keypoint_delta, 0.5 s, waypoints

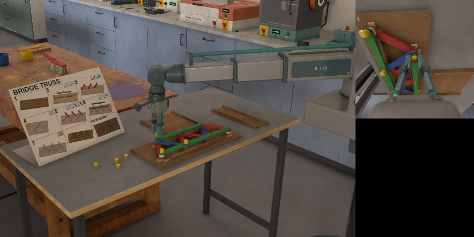R -74 710 1591, 0 100 0, -66 0 75, 15. Base. Camera 790, 0 38 92, 100 -1 0

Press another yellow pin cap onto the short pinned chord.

R500512499490500511510501489 B500500500
